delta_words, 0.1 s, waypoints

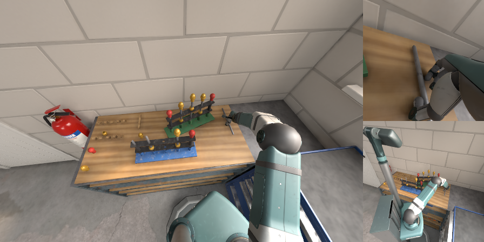R 350 754 542, -16 98 9, 47 0 88, 26, tips 16 19 107, 16 75 108, 6 44 74. Base. Head 53 54. Camera 763, 0 81 58, 100 0 0

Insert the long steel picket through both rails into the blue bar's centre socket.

R down 2 tipaway 0 close 1t500503500i500498500m500500499 B501500500 E499500
